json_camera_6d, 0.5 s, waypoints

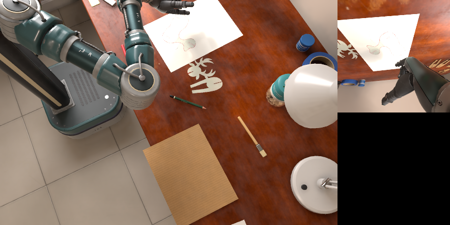R 64 -339 929, 99 14 5, -3 -13 99, 72, tips 15 -12 123, 15 106 124, 6 44 75, -10 40 66, -21 39 60. Camera 1650, -1 -29 -96
{"arm": {"position": [0.064, -0.339, 0.929], "rotation": [-0.140, 0.982, 0.125, -0.032, -0.130, 0.991], "gripper": 0.072, "thumb": [0.015, -0.012, 0.123], "index": [0.015, 0.106, 0.124], "middle": [0.006, 0.044, 0.075], "ring": [-0.010, 0.040, 0.066], "little": [-0.021, 0.039, 0.060]}}

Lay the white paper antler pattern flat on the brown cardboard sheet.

{"arm": {"position": [0.064, -0.328, 0.947], "rotation": [-0.450, 0.556, 0.698, 0.138, -0.730, 0.670], "gripper": 0.072, "thumb": [0.015, -0.012, 0.123], "index": [0.016, 0.106, 0.124], "middle": [0.006, 0.044, 0.075], "ring": [-0.010, 0.040, 0.066], "little": [-0.021, 0.039, 0.060]}}
